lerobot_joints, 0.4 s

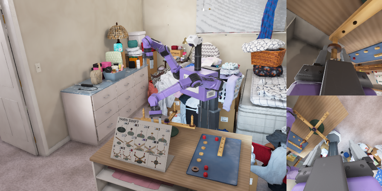R joints 153 9 43 55 27 -139 82, 498 -132 1338, 0 0 -100, 0 -100 0, 94. L joints 115 7 35 61 -45 -81 -53, 668 218 958, 20 41 -89, -89 45 0, 45. Torso joints 752. Base. Camera 1498 1486 1770, -47 -81 -34, -85 52 -6
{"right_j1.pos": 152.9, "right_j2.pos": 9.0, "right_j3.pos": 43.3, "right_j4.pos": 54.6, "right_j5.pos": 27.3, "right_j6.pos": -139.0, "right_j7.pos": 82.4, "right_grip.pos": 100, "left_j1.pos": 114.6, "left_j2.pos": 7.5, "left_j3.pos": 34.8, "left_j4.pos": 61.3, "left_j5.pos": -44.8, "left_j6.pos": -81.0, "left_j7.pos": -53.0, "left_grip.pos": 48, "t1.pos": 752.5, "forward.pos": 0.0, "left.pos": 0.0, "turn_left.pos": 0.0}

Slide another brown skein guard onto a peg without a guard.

{"right_j1.pos": 152.9, "right_j2.pos": 9.0, "right_j3.pos": 43.3, "right_j4.pos": 54.7, "right_j5.pos": 27.3, "right_j6.pos": -139.0, "right_j7.pos": 82.4, "right_grip.pos": 100, "left_j1.pos": 110.4, "left_j2.pos": 6.2, "left_j3.pos": 32.9, "left_j4.pos": 60.1, "left_j5.pos": -47.3, "left_j6.pos": -76.2, "left_j7.pos": -52.8, "left_grip.pos": 34, "t1.pos": 752.6, "forward.pos": 0.0, "left.pos": 0.0, "turn_left.pos": 0.0}
